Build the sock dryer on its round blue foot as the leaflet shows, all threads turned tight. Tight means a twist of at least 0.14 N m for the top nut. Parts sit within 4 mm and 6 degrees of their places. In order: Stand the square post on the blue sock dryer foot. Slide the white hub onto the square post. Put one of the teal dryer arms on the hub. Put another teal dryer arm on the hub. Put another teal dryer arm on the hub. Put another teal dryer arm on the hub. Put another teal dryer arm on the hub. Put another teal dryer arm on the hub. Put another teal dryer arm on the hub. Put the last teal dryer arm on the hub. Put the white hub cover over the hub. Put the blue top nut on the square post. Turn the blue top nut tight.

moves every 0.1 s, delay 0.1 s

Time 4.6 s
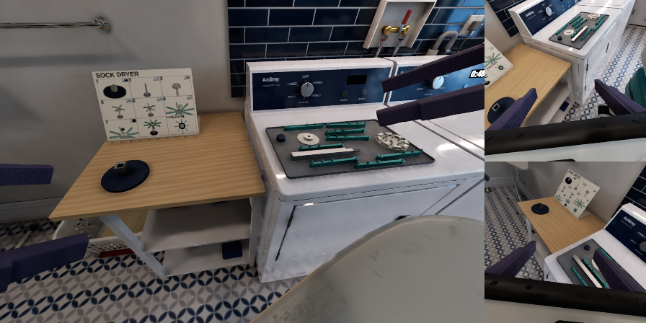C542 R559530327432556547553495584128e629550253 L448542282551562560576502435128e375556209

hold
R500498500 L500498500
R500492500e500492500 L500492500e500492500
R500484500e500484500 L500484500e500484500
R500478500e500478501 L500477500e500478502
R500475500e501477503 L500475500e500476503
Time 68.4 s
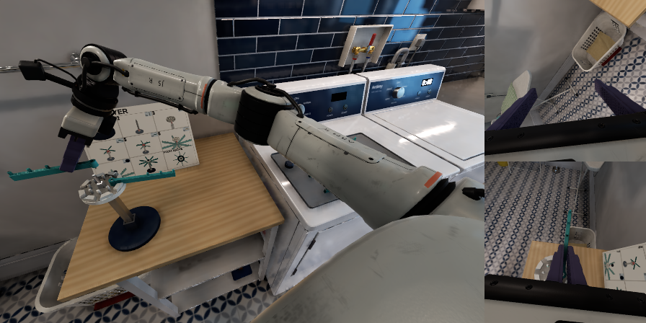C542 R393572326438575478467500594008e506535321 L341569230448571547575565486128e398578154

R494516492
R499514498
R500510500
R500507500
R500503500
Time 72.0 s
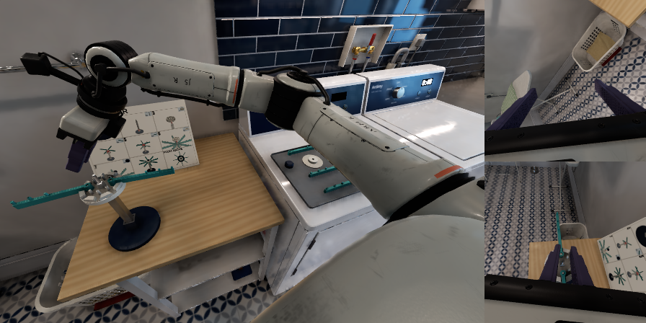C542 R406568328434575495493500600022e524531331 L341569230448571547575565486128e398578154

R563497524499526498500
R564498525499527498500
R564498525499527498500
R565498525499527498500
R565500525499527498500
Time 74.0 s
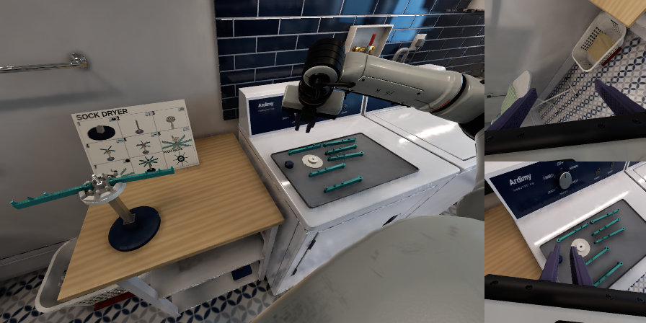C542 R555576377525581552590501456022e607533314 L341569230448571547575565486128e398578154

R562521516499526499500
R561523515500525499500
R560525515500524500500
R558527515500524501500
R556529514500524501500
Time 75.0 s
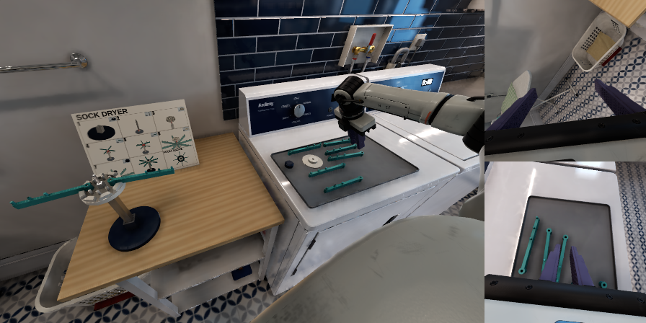C542 R613602392554583514526499404022e607537314 L341568230448571547575565486128e398578154

hold
R499500501
hold
R500501500
R500510501
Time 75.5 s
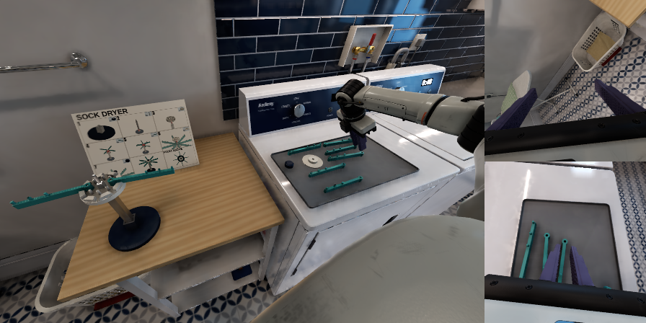C542 R616604392554583513523500403022e607537315 L341569230448571547575565486128e398578154

R500520502
R499524502
R500521501
R500514500500500500500
R500508500
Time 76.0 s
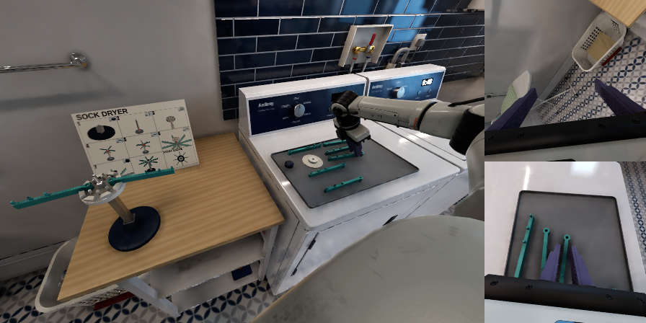C542 R616614393554583513523500403022e605539316 L341569230448571547575565486128e398578154

hold
hold
R500500500500500500478
hold
hold
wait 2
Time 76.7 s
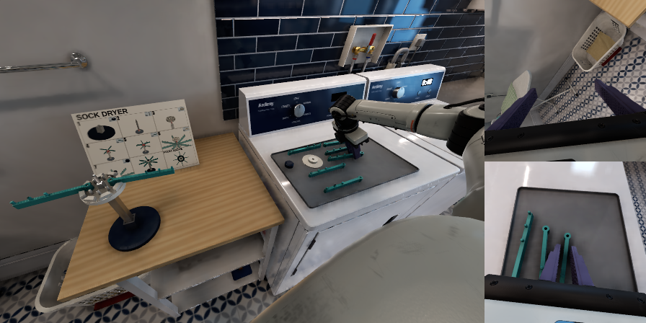C542 R616616393555583513523500403022e605540317 L341569230448571547575565486128e398578154

hold
hold
hold
R500492500
R498482499
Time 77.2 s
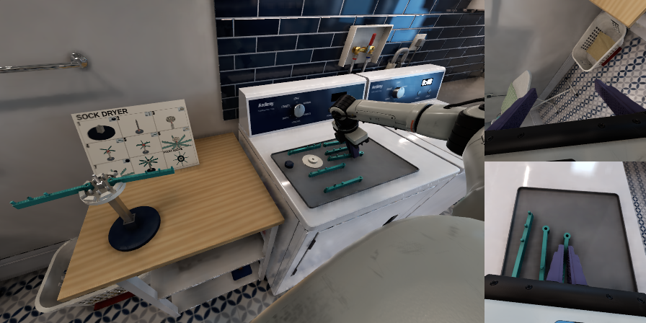C542 R616615393555583513523500403008e605540317 L341569230448571547575565486128e398578154

R490474497500498500500
R480470496500495500500
R465472492500492500500
R451476489500489500500
R443478488500488500500
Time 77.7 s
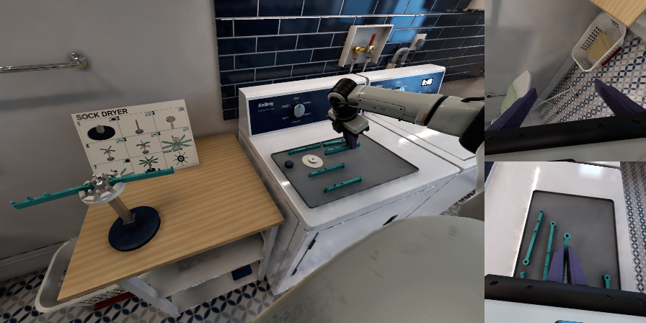C542 R600600390552583520535501406008e607537314 L341569230448571547575565486128e398578154

R440479487500487500500
R438481486500487500500e488493510
R438482486500486501500e484490513
R437482486500486501500e482493515
R437483486500486501500e476495518
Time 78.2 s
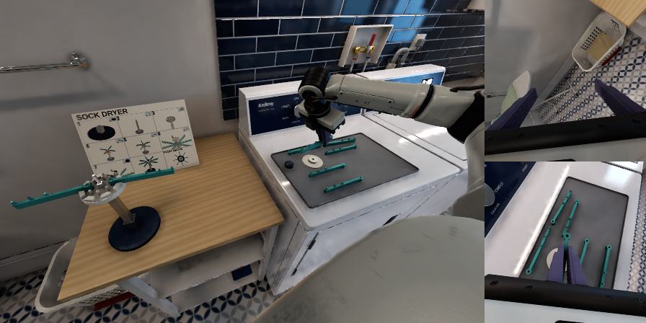C542 R570590383546583533556502417008e603534318 L341569230448571547575565486128e398578154

R437485486499486500500e473493519
R437486485500486501500e468490519
R436486485500486501500
R437486486500486501500
R436488486500486501500e461477513
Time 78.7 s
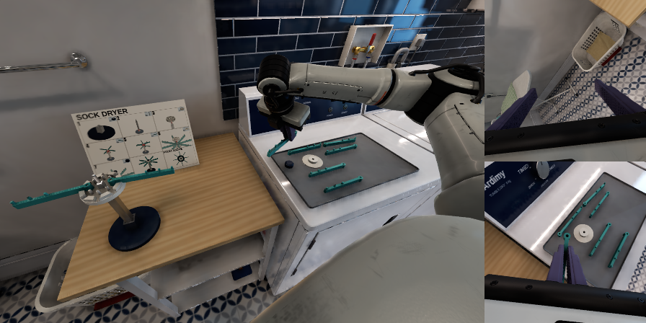C542 R535581375535583544576503435008e587530328 L341569230448571547575565486128e398578155

R436489485500486501500e457471510
R436488485500486501500e457479508
R436491485500485501500e457488506
R436492485500485501500e456490503
R435492484500485502500
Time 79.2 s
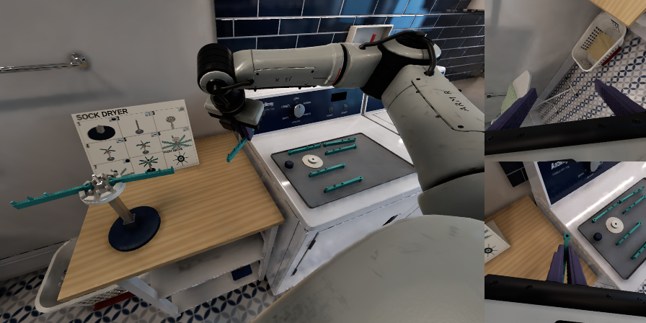C542 R499575366521583552591504458008e563519334 L341569230448571547575565486128e398578154

R435492484500485502500
R435494484501485501500
R435496484501485501500
R435496484500485502500
R438497485500486502500
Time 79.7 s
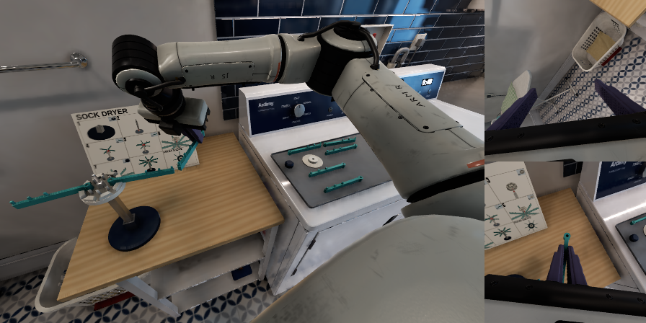C542 R463572357504583556599505485008e537516332 L341568230448571547575565486128e398578154

R443498486501487502500
R456499489501490501500
R472499493500493501500
R488499498
R497500501
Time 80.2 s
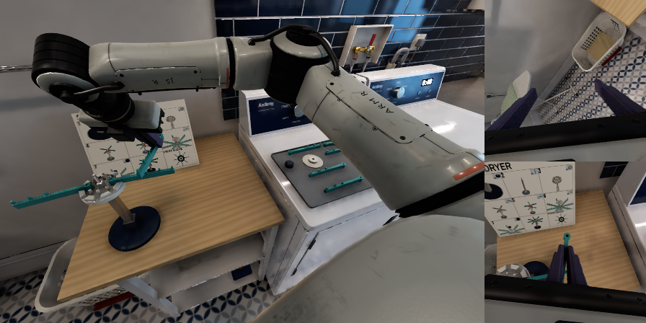C542 R439571351493583555600506504008e518517326 L341568230448571547575565486128e398578155

hold
hold
B500500501
B497500510
B491500526
R499499498 L500500498 B485500542
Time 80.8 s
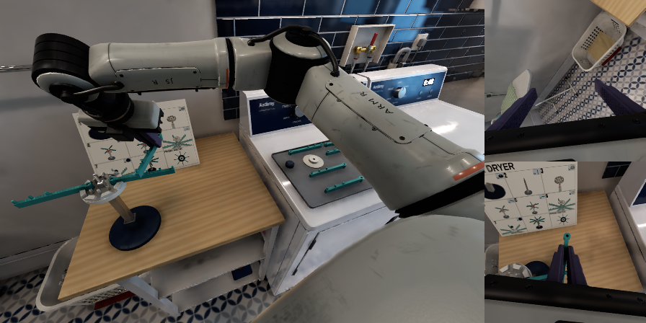C542 R439571351492583555600507504008e517517325 L341568230448571547575565486128e400577152

B481499554
L500500498 B479499561
R500500500 B480499561
L500500499 B482499554
R500500500500499500500 L500500500 B486499542
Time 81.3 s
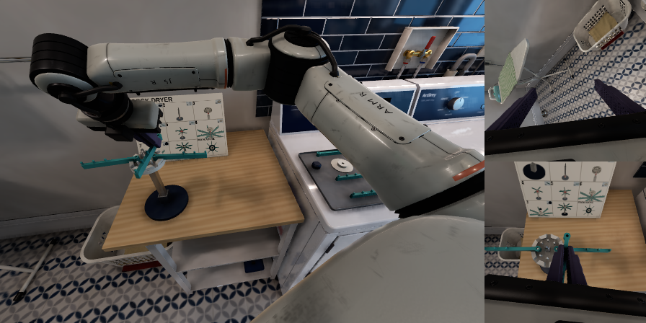C542 R439571351493583556600506504008e518517326 L341568230448571547575565486128e398578155

R501500501 B491499526
R501500502 L501500503
R501501502
hold
L499500500
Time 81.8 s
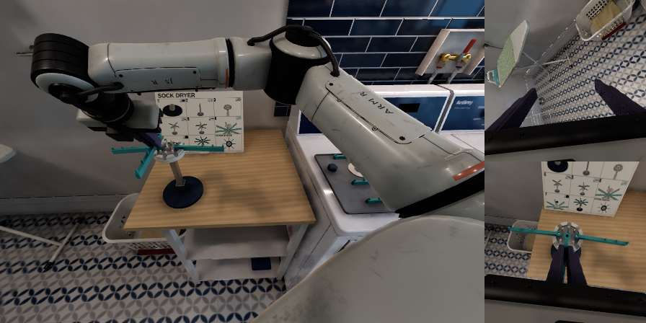C542 R439571351492583555600506504008e518517326 L342568230448571547575565486128e398578154

hold
hold
hold
R500510500500500498500
R500520500500500496500
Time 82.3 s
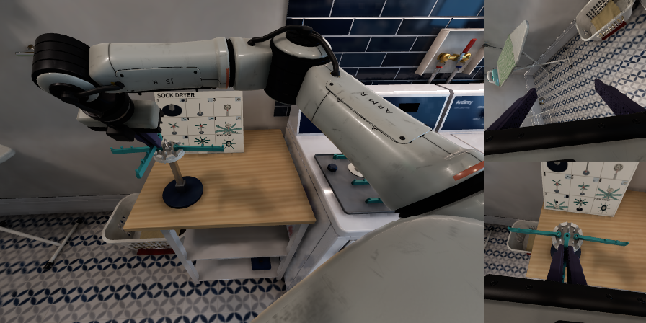C542 R439571351492583555600506504008e518517326 L341568230448571547575565486128e398578154

R500521500500500495500
R500516500
R500511499500500498500
R500507499
R500503500
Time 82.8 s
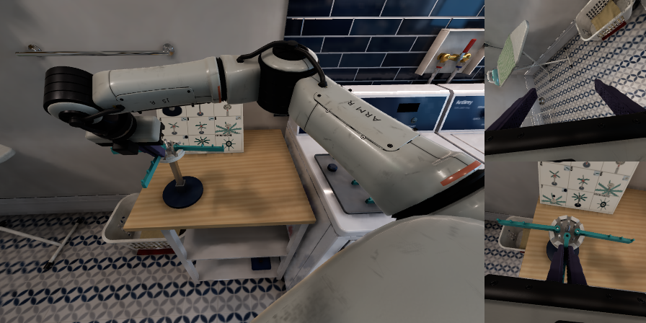C542 R439580351498583555600500504008e515521325 L341568230448571547575565486128e398578154

hold
hold
hold
R500500500500501501500
R500501501
R500503501
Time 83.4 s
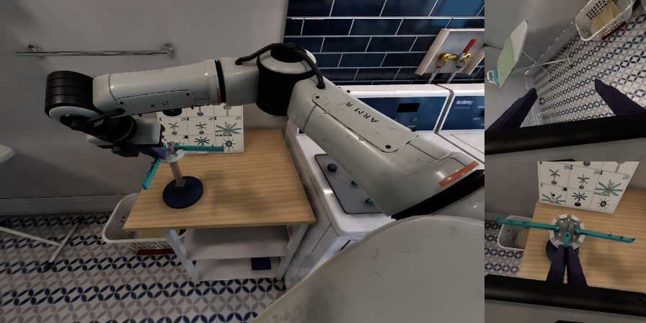C542 R439581351498583556600500504008e515522325 L341568230448571547575565486128e398578155

R500505500
R500507500
R500507500
hold
hold
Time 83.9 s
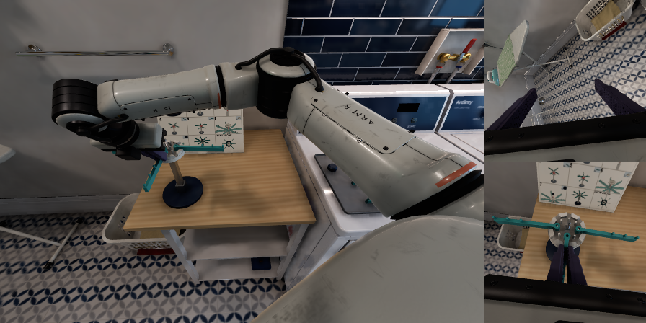C542 R439584351498583556600500503008e515523325 L341568230448571547575565486128e398578154

hold
R500504499500500500514
R500507499
R499505500
hold
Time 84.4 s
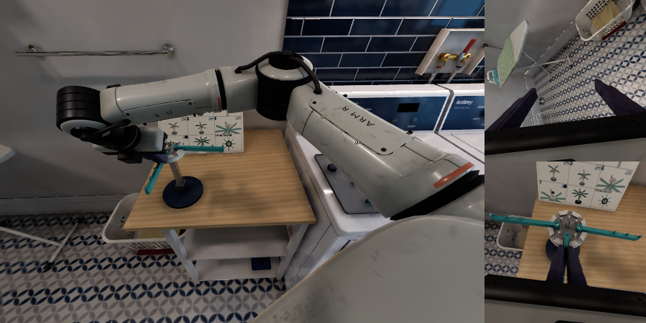C542 R439586351498583556600500503008e514524326 L341568230448571547575565486128e398578154

hold
hold
hold
hold
hold
R501490500
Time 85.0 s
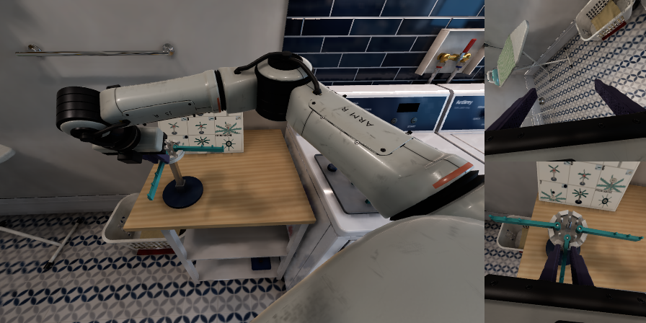C542 R439586351498583556600500503022e514524326 L341568230448571547575565486128e398578154

R502479500
R506471501500501500500
R514469503500503500500
R530477506501507500500
R547488511501511499500
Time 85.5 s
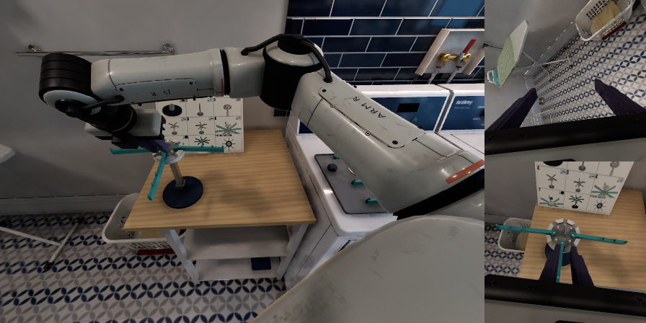C542 R442574352499583556600501501022e517519326 L341568230448571547575565486128e398578155

R558497514501514499500
R564501514502516500500e542487510
R567503514502516499500e545485507
R567503514501516499500e545486504
R567505514500516499500e544491502
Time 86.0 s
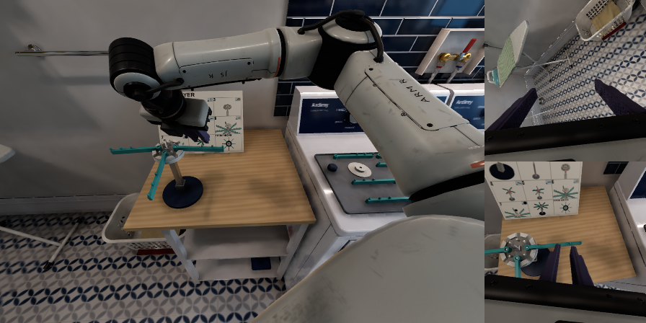C542 R477572360515581557596501474022e544512332 L341568230448571547575565486128e398578155

R567506514501516499500e544493499
R567507513501516498500e543494497
R566506513501516498500e542500496
R566507513501516498500e543507496
R566509513501516498500e543511494
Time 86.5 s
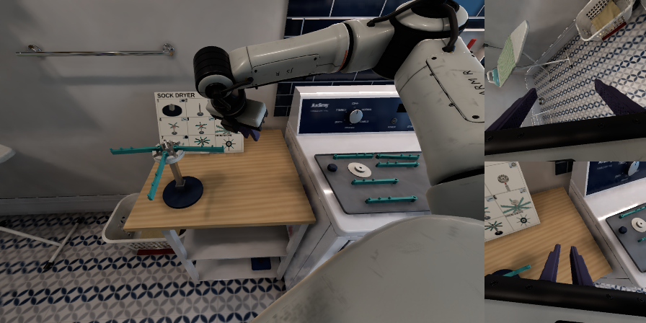C542 R510574366530580553586501449022e564510331 L341568230448571547575565486128e398578155

R566509513501516499500e542512491
R565509512501516499500e541513489
R565510512501515498500
R565511512501515498500
R564512512501515498500
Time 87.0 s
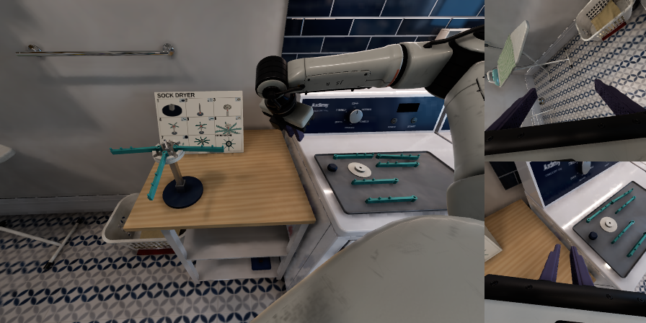C542 R547580373546578542567501426022e588517326 L341568230448571547575565486128e398578155

R564512512501515498500
R564512511501515498500
R563513511501515498500
R563514511501515497500
R563515512501515497500
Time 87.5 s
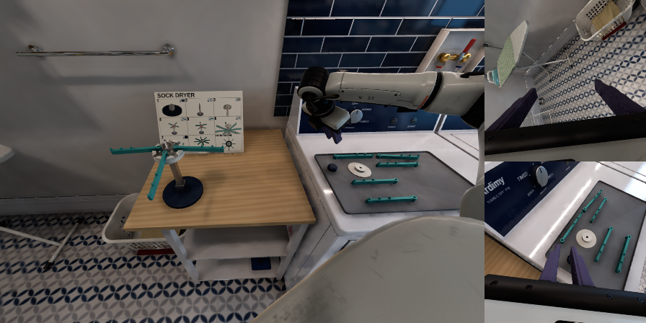C542 R586588380559576526540500408022e605529316 L341568230448571547575565486128e398578155

R562515512501515498500
R561515511501514498500
R561516511501514498500
R560517512501514498500
R558517512501514498500
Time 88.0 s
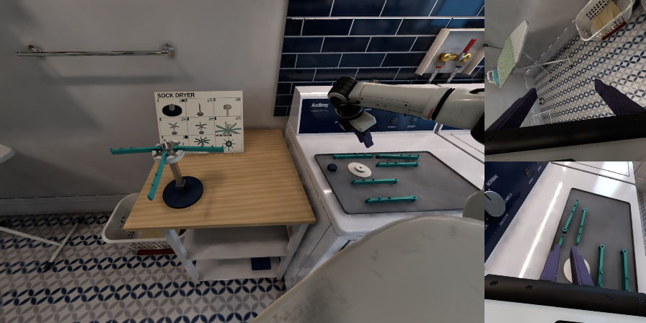C542 R621597386567574507512499401022e607533315 L341568230448571547575565486128e398578155

R552516511501512498500
R538512509501509499500
R524507507501505499500
R510503505
R501501503501500500500
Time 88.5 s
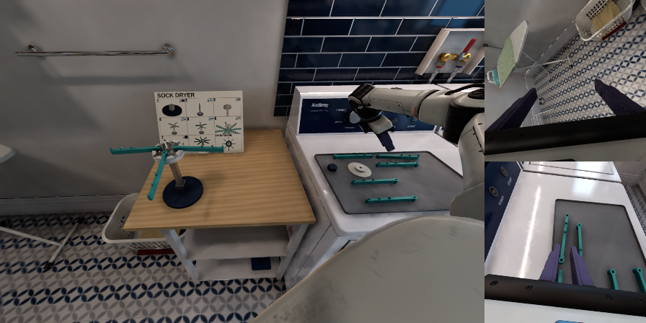C542 R643603390569572495494499400022e600535320 L341568230448571547575565486128e398578154

hold
R499500501
hold
hold
R508504500500500500494
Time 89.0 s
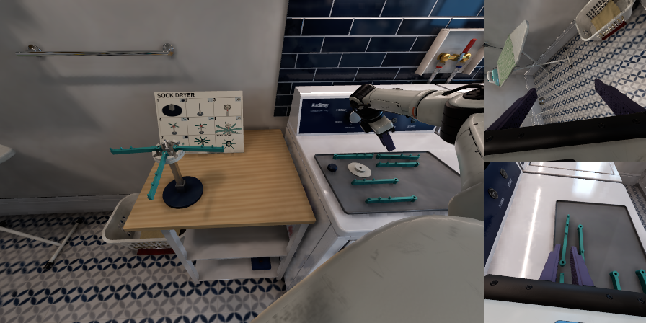C542 R643603390569572495494500400022e600535321 L341568230448571547575565486128e398578155

R516510499
R520515499
R518518499
R510519500
R504518500
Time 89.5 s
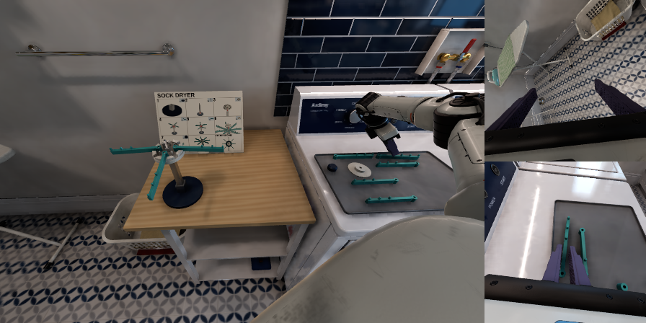C542 R652611390569572495493500400016e599538321 L341568230448571547575565486128e398578154

R500512500
R499506500
R500502500
hold
hold
R500500500500500500484
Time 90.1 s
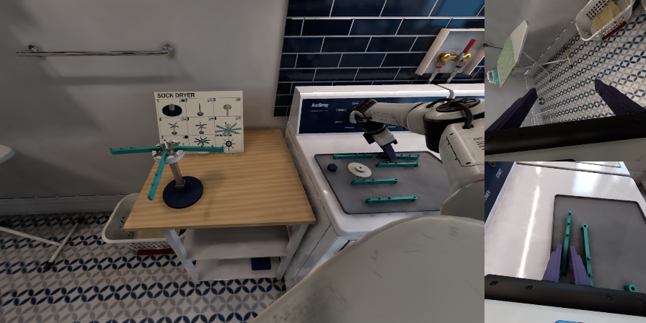C542 R652615390569572495494500400016e597541323 L341568230448571547575565486128e398578154

hold
hold
hold
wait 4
R500491500
R498480500500499500500
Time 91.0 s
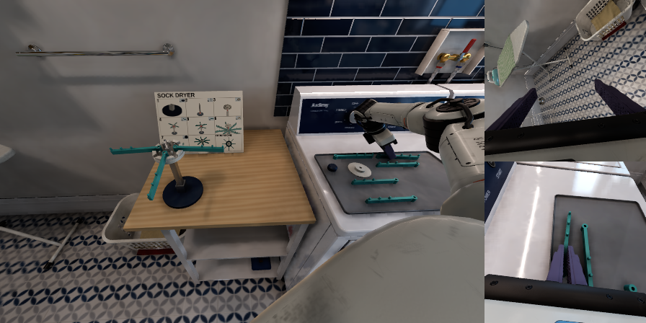C542 R652615390569572495493500400008e597541323 L341568230448571547575565486128e398578155

R489473502500497500500
R478471505500494500500
R462473509500490500500
R449477512500487500500
R441479512500486499500
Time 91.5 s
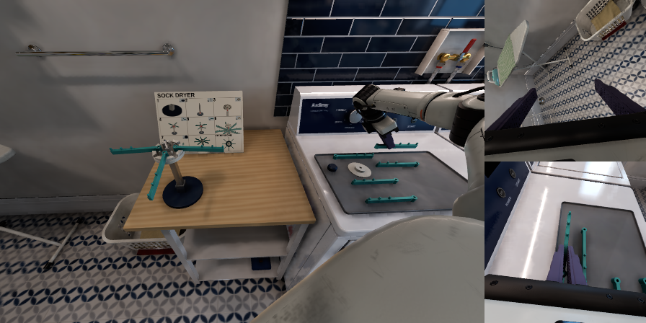C542 R642602392569572503504501400008e604535318 L341568230448571547575565486128e398578154

R438481511499485500500
R437482509499485500500
R437483507499485500500
R436484505500484501500
R435485503500484501500e487489509
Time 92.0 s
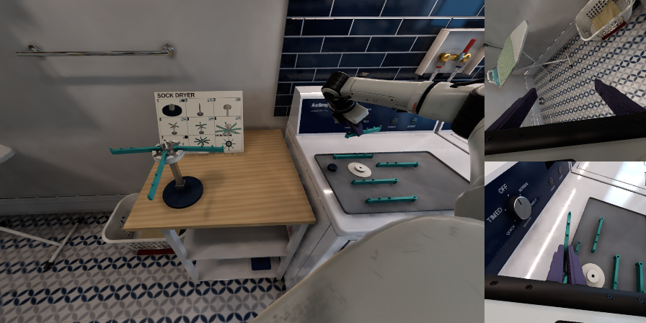C542 R608591398566572523532500405008e602532319 L341568230448571547575565486128e398578154

R435485501499485500500
R435486499499485500500
R435488497499485501500
R436488495500485500500
R435488493500484500500
